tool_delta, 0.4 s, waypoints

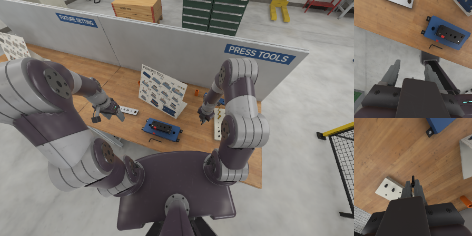R 181 714 396, 1 100 0, -67 1 74, 11. L -330 548 323, -1 100 1, 99 1 -17, 66. Base. Camera 863, 0 86 50, 100 0 0

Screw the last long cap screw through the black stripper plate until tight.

R580563496499501440489 L500500500500500500500 B500500500
